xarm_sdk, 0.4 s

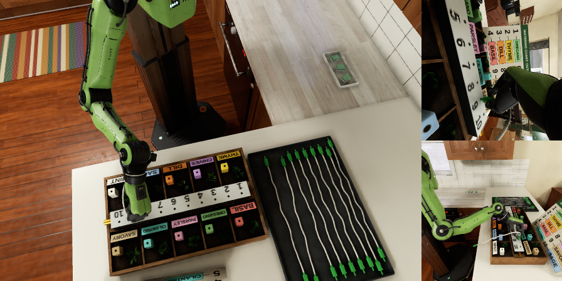R 519 -508 1050, -3 -65 -76, 100 -6 1, 1, tips 14 35 124, 16 57 126, 7 45 63, -10 43 55. Base. Camera 811 -391 1934, -35 25 -90, 62 79 -2
arm.set_servo_cartesian([519.3, -507.8, 1050.1, 179.5, 40.9, 86.2])
arm.set_gripper_position(8)
arm.move_thumb(14.3, 35.0, 124.2)
arm.move_index(16.2, 56.6, 125.6)
arm.move_middle(6.7, 45.1, 62.8)
arm.move_ring(-10.0, 42.9, 55.5)
base.move(0.0, 0.0, 0.0)

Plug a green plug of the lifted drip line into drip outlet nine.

arm.set_servo_cartesian([517.2, -508.6, 1039.1, 180.0, 40.6, 86.6])
arm.set_gripper_position(0)
arm.move_thumb(19.2, 65.2, 110.7)
arm.move_index(22.0, 26.7, 110.1)
arm.move_middle(6.7, 45.1, 62.6)
arm.move_ring(-9.9, 42.1, 56.0)
